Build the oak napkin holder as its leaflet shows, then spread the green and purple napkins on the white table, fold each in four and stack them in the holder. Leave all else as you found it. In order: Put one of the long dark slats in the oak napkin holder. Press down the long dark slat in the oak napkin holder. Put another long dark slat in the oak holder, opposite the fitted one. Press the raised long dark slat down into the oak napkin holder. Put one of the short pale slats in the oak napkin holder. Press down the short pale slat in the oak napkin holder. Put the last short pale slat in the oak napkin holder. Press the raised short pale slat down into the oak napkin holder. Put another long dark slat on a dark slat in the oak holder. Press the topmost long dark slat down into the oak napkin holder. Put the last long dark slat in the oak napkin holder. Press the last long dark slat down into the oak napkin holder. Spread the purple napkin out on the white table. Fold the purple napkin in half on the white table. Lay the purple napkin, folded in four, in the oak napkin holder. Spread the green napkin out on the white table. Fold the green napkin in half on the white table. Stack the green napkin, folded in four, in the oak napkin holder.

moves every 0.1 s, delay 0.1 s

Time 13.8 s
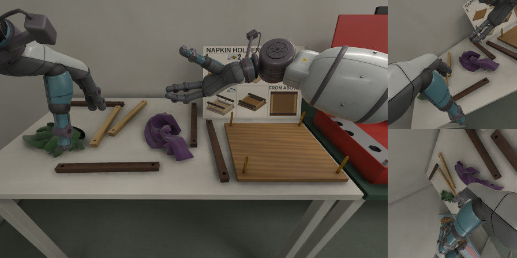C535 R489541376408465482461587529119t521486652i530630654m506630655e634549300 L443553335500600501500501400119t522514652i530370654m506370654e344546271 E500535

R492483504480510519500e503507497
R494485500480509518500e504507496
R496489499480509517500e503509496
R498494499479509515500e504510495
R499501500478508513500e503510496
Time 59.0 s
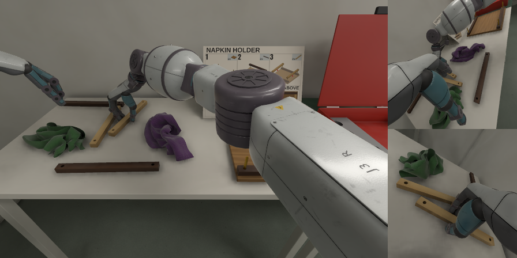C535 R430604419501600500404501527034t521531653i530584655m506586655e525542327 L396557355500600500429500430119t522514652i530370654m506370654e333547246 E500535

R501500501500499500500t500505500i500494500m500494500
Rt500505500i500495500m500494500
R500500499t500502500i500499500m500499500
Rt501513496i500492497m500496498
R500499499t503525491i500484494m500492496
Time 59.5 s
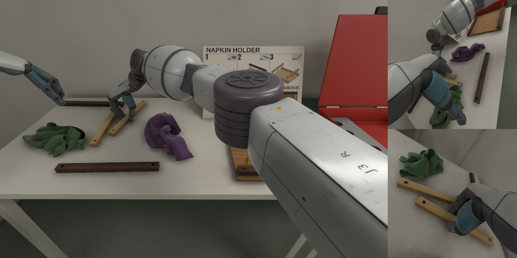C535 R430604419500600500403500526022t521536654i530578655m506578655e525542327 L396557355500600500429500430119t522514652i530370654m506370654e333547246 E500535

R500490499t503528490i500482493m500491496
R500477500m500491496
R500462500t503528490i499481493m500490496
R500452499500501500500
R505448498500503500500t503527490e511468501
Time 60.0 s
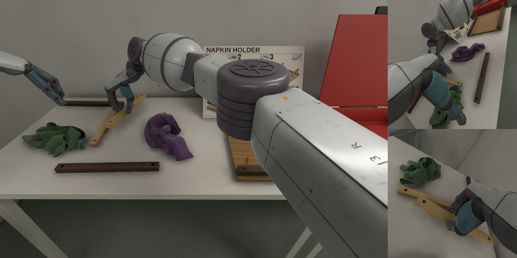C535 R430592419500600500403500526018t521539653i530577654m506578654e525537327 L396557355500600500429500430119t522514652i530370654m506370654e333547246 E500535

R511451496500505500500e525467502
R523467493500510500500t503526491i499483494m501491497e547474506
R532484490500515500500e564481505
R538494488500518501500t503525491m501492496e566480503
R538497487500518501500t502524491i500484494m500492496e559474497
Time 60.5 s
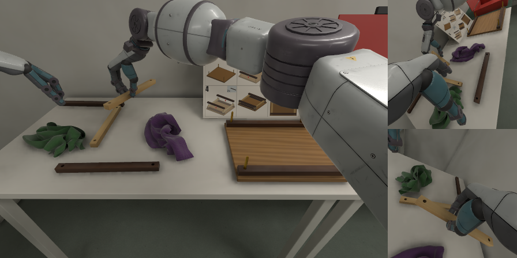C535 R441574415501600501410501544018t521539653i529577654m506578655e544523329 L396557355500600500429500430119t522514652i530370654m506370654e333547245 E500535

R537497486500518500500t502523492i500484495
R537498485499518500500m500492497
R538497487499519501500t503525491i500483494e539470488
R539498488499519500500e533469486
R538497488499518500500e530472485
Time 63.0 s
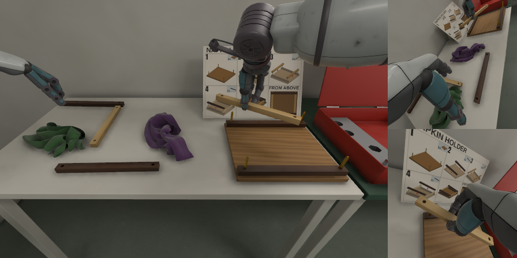C535 R548572390500600500559500581018t521539653i530577654m506578654e624501300 L396557355500600500429500430119t522514652i530370654m506370654e333547246 E500535

R540500494499519500500e512500490
R540501493499519499500
R539500493499518499500
R539500493499518499500e512502490
R540500494499519499500e510501491
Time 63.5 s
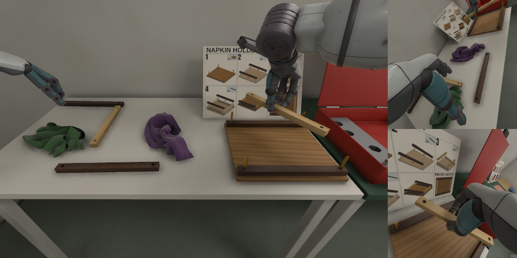C535 R569573386499600500583500556018t521539653i530577654m506578654e631502294 L396557355500600500429500430119t522514652i530370654m506370654e333547246 E500535

R540500494499519499500e509502492
R540500494499518499500e509503492
R540500494499518500500e510503491
R539500494500519500500e509503492
R539500493500519499500e509504492
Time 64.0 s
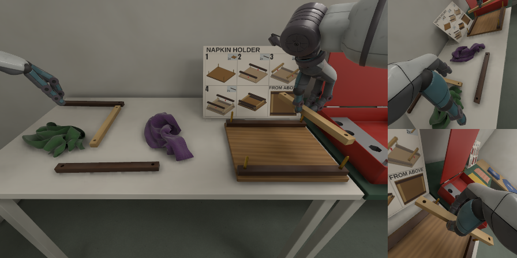C535 R591572382499600500597501523018t521539653i530577654m506578654e637503288 L396557355500600500429500430119t522514652i530370654m506370654e333547246 E500535

R537500494499517499500e508504493
R530503495499514500500e506504495
R520507497499510500500
R510506498500505499500
R503501500
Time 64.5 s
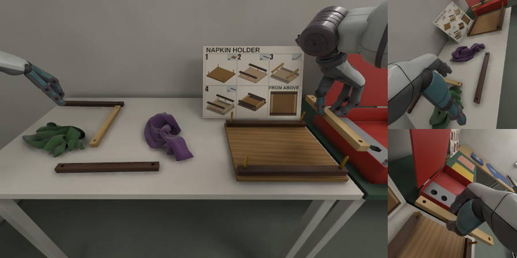C535 R607574380499600500600501497018t521539653i530577654m506578654e641506285 L396557355500600500429500430119t522514652i530370654m506370654e333547246 E500535

R500499500
hold
R499501500499500500500
R496510500498499500500
R492520501497499500500
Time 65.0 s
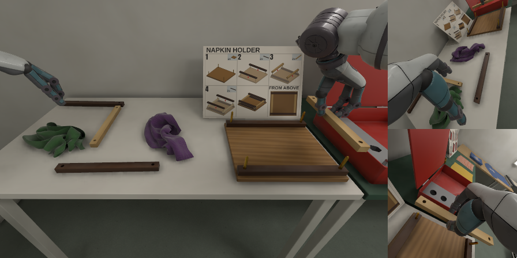C535 R607575380500600500600500497018t521539653i530577654m506578654e642506285 L396557355500600500429500430119t522514652i530370654m506370654e333547246 E500535

R493522501498499500500
R497518501
R499514499e499502502
R500513499
R500512500
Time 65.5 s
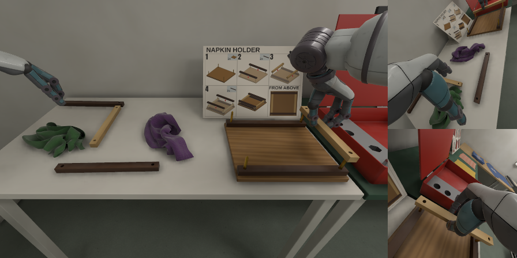C535 R605585380500600497600500499018t521539653i530577654m506578654e640510288 L396557355500600500429500430119t522514652i530370654m506370654e333547246 E500535

R500513500
R500509500
hold
hold
hold
R500502500t502520494i499486495m501493497
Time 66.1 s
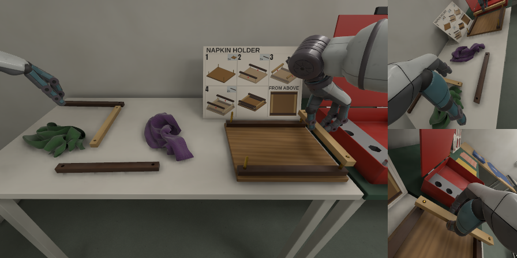C535 R605589380500600498600500499018t521539653i530577654m506578654e640511289 L396557355500600500429500430119t522514652i530370654m506370654e333547246 E500535

R500501500t501508498i500495498m500497499
R500497500t500499500i500501500m499500500
R500491500499499500500m500501500
R500485499500496500500t500499500
R500483498500491500500i500501500m500501500
R500490497500486500500t500498500i500503500m500503500e509494487
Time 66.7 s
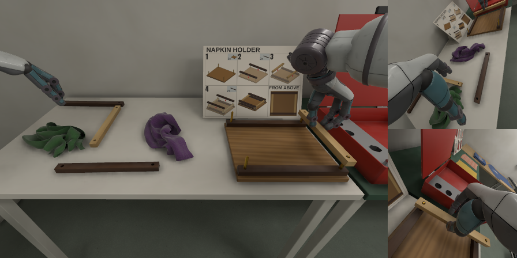C535 R605584379500600497600500503021t521537653i530578654m506579654e641510287 L396557355500600500429500430119t522514652i530370654m506370654e333547245 E500535

R501497497501483500500t500494500i500507500m500507500e511496485
R501500497501482500500t500490500i500510500m500509500
R500500497500482501500t500488500i500511500m500511500e517512483
R500499497500482501500t500488500i500511500m500511500
R501500497501482500500t500488500i500511500m500511500
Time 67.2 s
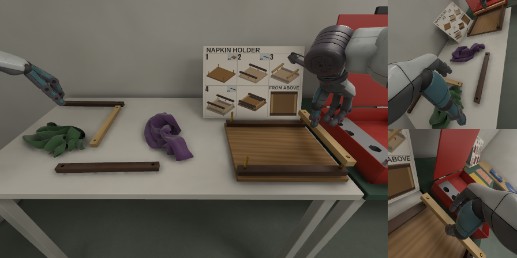C535 R605583378501600497594500535043t521526653i530590654m506590654e647511280 L396557355500600500429500430119t522514652i530370654m506370654e333547246 E500535

R501500497501482500500t500488500i500512500m500511500
R501500497500482501500t500488500i500512500m500511500e516517482
R501500497500482501500t500488500i500511500m500512500
R501500497501482501500t500488500i500511500m500512500
R500499497501482501500t500488500i500511500m500511500
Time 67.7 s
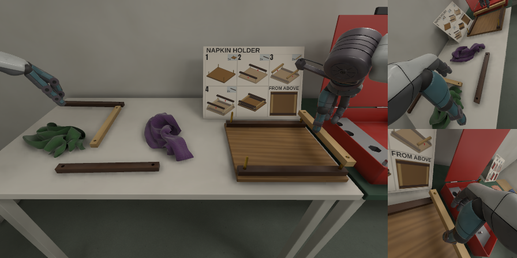C535 R605583376501600498576501565079t521508653i530608654m506608655e655518270 L396557355500600500429500430119t522514652i530370654m506370654e333547246 E500535

R500499497501482501500t500488500i500511500m500511500
R501500497501482501500t501489500i500510500m500511500
R501500497500482501500t501491500i500509500m500510500
R501500497500482500500
R501500497501482500500
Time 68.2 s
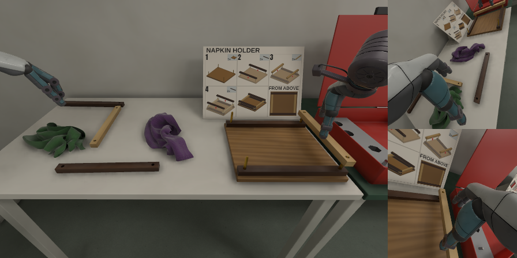C535 R605583375501600499550501587113t522491653i530625655m506625655e661522260 L396557355500600500429500430119t522514652i530370654m506370654e333547246 E500535

R501500497501482501500
R501500497500483501500
R501500497500483501500
R500500497500483501500
R501501498500487501500
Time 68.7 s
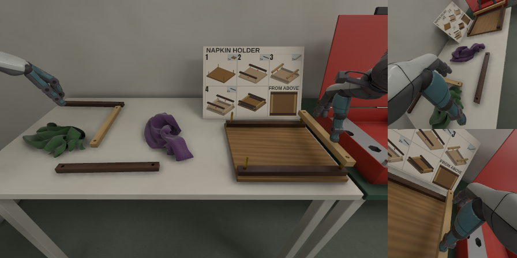C535 R606583373501600500518500598116t522490653i530626655m506626655e666526252 L396557355500600500429500430119t522514652i530370654m506370654e333547246 E500535

R501503499501491501500
R500508499500495501500
R500512499e500500499
R500514500500500500500e500500500
R500514500e500501500
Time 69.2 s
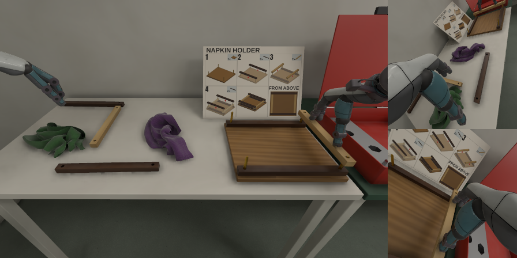C535 R606586373500600500506500600116t521489653i530626655m506626655e667528249 L396557355500600500429500430119t522514652i530370654m506370654e333547246 E500535

R500518500
R501518501
R501522501
R501522501
R501523501
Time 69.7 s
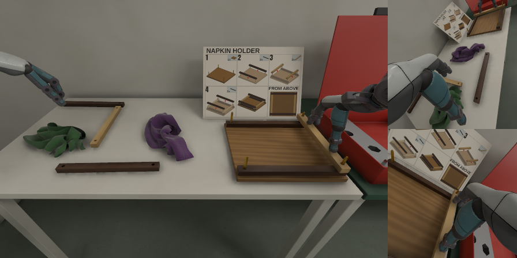C535 R606592373500600503506497600116t521489653i530626654m506626655e667530249 L396557355500600500429500430119t522514652i530370654m506370654e333547246 E500535

R501523500
R501522499
Rt502502501i501500500
Rt502502501
Rt503502501
R502519500t503500500i501501500m500502500
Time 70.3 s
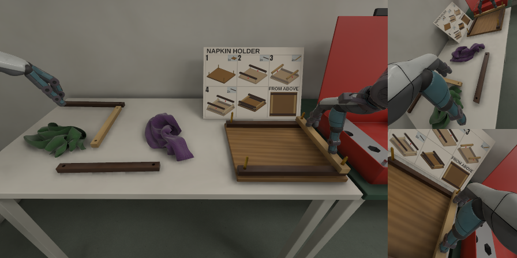C535 R606593374499600500506500600117t520489653i529627654m506626655e667530251 L396557355500600500429501430119t522514652i530370654m506370654e334547246 E500535

R502505500t504499500i502501500
R502489500m500502500
R501473500t503498500e500493497
R500464499t500498500i500501500e500490497
R499475498t498499500e500493498
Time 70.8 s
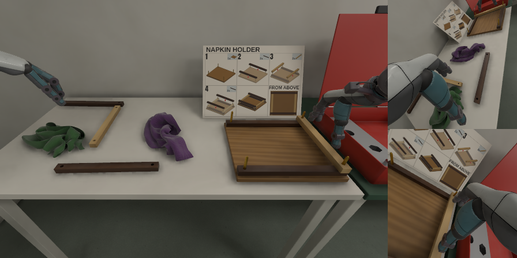C535 R606585373500600500506500600119t523488653i531628654m506628655e667528249 L396557355500600500429500430119t522514652i530370654m506370654e333547245 E500536

Ri499500500
R501501501
hold
hold
hold
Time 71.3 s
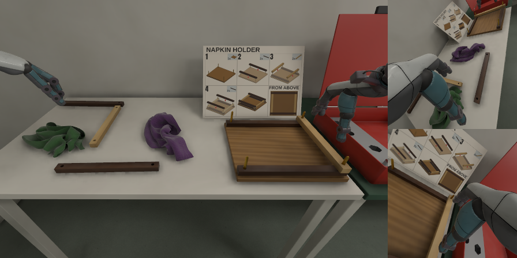C535 R606581372500600500506500600119t522488652i530628654m506628655e667526248 L396557355500600500429500430119t522514652i530370654m506370654e333547245 E500535

L502502507500503500500t500497501i500503501m500503500
L504505515500506500500t500494501i500507501m500507500
L507508522500509500500t500490501i500510501m500510500
R500501501 L508509527500510500500t500489501i500510500m500511500
L509510529500511500500t500489500i500510500m500511500
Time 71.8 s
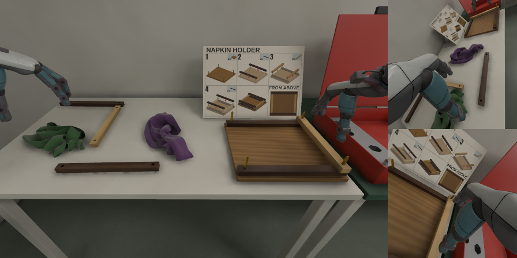C535 R606581373500600500506500600119t522488652i530628654m506628655e667526249 L398559362500600500422500437106t522506653i530380655m506378654e336550253 E500535

L509510530500512501500t500489500i500510500m500511500
L509510530500512501500t500490500i500510500m500511500
L509510530500512500500t499490500i500511500m500511500e520505535
L509510530501512500500t500489500i500511500m500511500e521504534
L509509530501512501500t500490500i500511500m500511500e523503534
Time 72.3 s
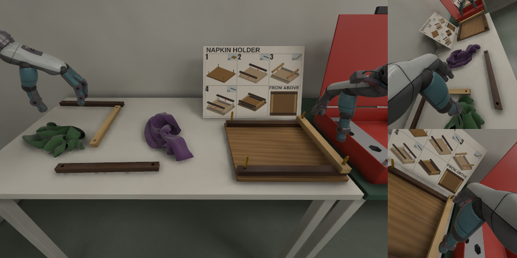C535 R606581373500600500506500600119t522488652i530628654m506628655e667526249 L403564378501600499410500457074t521490654i530396655m506395654e346555272 E500535

L509510530500512501500t500491500i500511500m500512500e525502534
L509510530500512501500t500491500i500511500m500512500e526500534
L509510530501512501500t500491500i500506500m500506500e528500534
L509509530501512500500t500491500i500506500m500505500e529496533
L509509530500512500500t500499499i500504499
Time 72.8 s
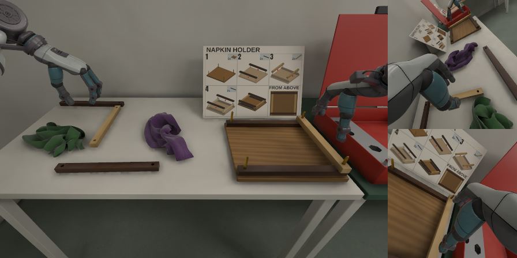C535 R606581373500600500506500600119t522488652i530628654m506628655e667527249 L408569395500600500402500479045t521476654i530410655m506410655e360556291 E500535

L509512529500511501500t501488498i500512498m500507499
L509519526501510501500t500499500i500501500m500502500
L508525521501509501500t500497500i500501500m500501500
L505530512501506501500t499502501i500495501
L503530505501503501500m500499500
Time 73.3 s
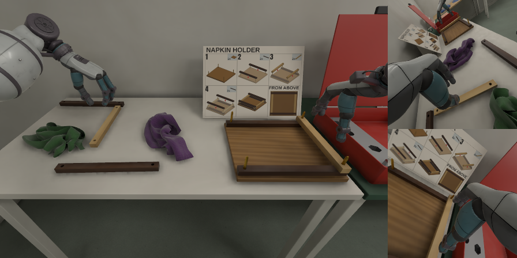C535 R606581373500600500506500600119t522488652i530628654m506628655e667526249 L412579409501600500400501498034t522470653i530416654m506415654e377554307 E500535

L502527500
L502521498500500500500
L500511498
L500503500
L500500500
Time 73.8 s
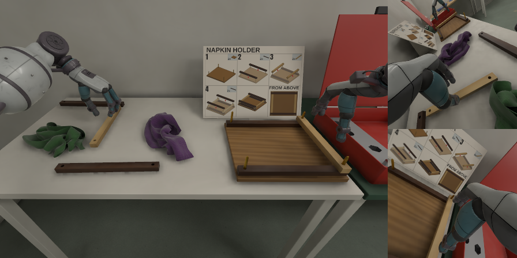C535 R606581373500600500506500600119t522488652i530628654m506628655e667526249 L413590409500600500400500500036t521470653i530414655m506414654e378560306 E500535

hold
L500502500
L499510503
L499519505e503503502
L499523504
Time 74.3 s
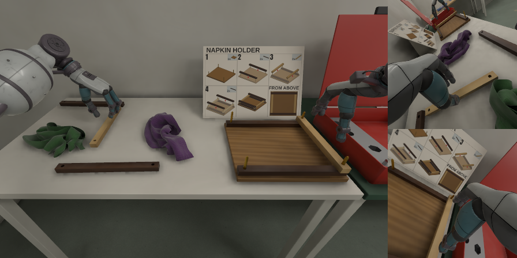C535 R606581373500600500506500600119t522488652i530628654m506628655e667526249 L413593410500600500400500500036t521470653i530414655m506414654e378561307 E500535

L499521503
L499518501
L500515500500500501500
L500510500
hold
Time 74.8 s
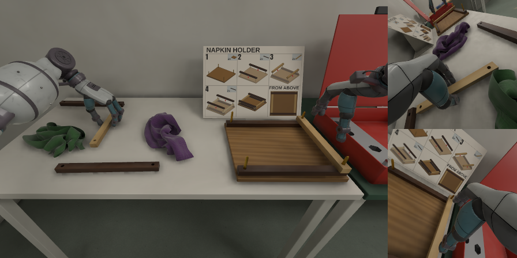C535 R606581373500600500506500600119t522488652i530628654m506628655e667526249 L413603411500600500400500500036t521470653i530414655m506414654e380564307 E500535

hold
hold
L500502501t500495500i500503500m500503500
L500501501t500494500i500507500m500507500
L500500501t500494500i500510500m500510500
L500499501t500495500i500505500m500505500
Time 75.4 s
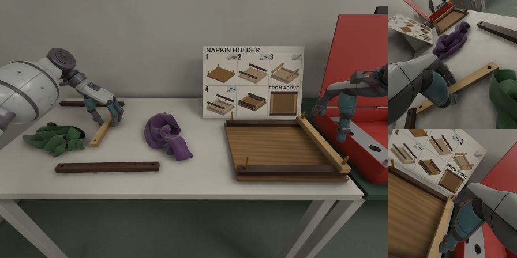C535 R606581373500600500506500600119t522488652i530628654m506628655e667526249 L413603411499600500400499500028t521466654i530418655m506418654e380564307 E500535

Lt500495500i500504500m500504500
Lt500494498i500504499
L500500499t502481494i500513496m500506497
L500498498t503470488i500520492m500510495
L500488499t503471490
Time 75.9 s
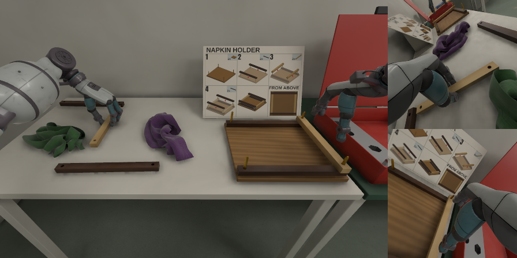C535 R606581373500600500506500600119t522488652i530628654m506628655e667526249 L413603411499600500400499500019t522462653i530423655m506423654e380564307 E500535

L500476500t503471490i499520493m500511496
L500462500t503470489i499521492
L502452499i499520493m501511496e500476505
L510449497t503472490i499519493m501510496e500476504
L521455494t503474491i499517494m501509496e501483503
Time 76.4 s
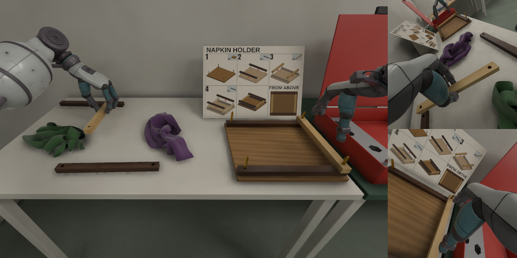C535 R606581373500600500506500600119t522488652i530628654m506628655e667526249 L414585410499600500400499500018t521462653i530424654m506423654e380557308 E500535

L536473490t502476492m500509497e501497501
L548489487t502477493i500516495m500508497e500506499
L553499485t502478493i500515495e501511499
L554500484t502479493e503511500
L554499483t502480494i500514495m501507497e506510502
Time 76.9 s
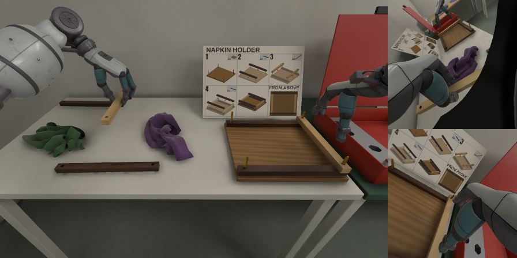C535 R606581373500600500506500600119t522488652i530628654m506628655e667526249 L436574404499600500400499500018t521462653i530424655m505423654e380556309 E500535

L554499484t502481494i500513495e508509503
L554500484e511508506
L554500484i499513496e513508507
L555499484t502479493i499514495e514506507
L554499484t502477493i499515495m500508497e516506508
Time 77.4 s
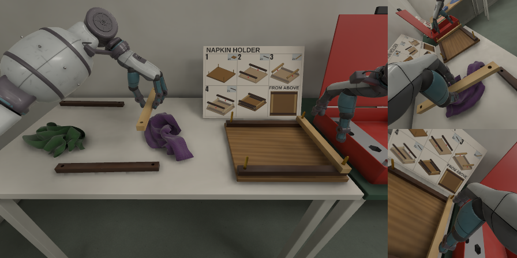C535 R606581373500600500506500600119t522488652i530628654m506628655e667526249 L466574395499600500400499500019t522462653i530424654m506423654e385560311 E500535

L553499484i500516495e518504510
L553499484e519503510
L554498484e522502511
L554498484500500499500e524502511
L554498484t502479493i499514495e525502511
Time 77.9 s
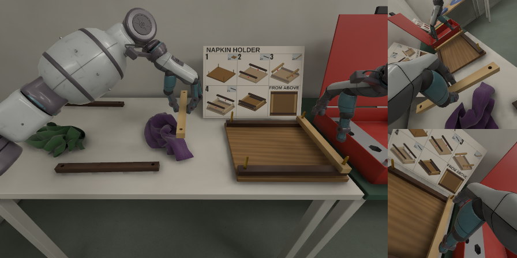C535 R606581373500600500506500600119t522488652i530628654m506628655e667526249 L495573386499600500400499500018t521462653i530424655m506423654e396561317 E500535

L553499484e526501511
L553499484t502480494i499513495m500507497e528500511
L553499484e530499511
L553499484e532499511
L550500485i500514495e531499509
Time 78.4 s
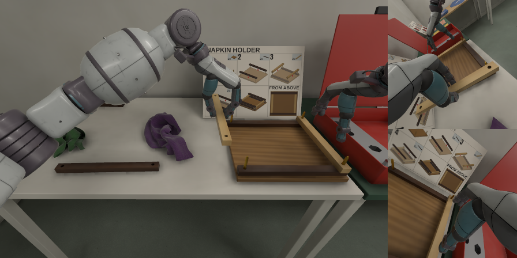C535 R606581373500600500506500600119t522488652i530628654m506628655e667526249 L524573377499600500400499499018t521462653i529424654m505423654e411561323 E500535

L539502488t502478493i500515495m501508497
L526505492
L513505496
L504502499
hold
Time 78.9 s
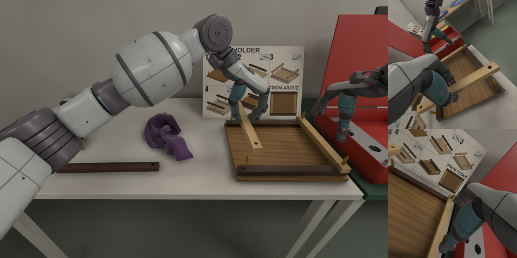C535 R606581373500600500506500600119t522488652i530628654m506628655e667526249 L540575373499600500400499499018t521462653i530424654m506423654e423561326 E500535

hold
hold
Le494488501
Le488475501
Le487470501
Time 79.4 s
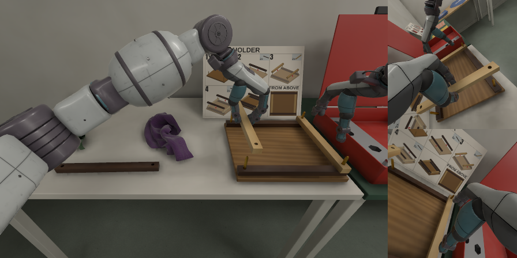C535 R606581373500600500506500600119t522488652i530628654m506628655e667526249 L540575373500600500400500500018t521462653i530424654m506423654e422560326 E500535

L499499500e488471500
Le490471500
Le491471499
hold
L499499500
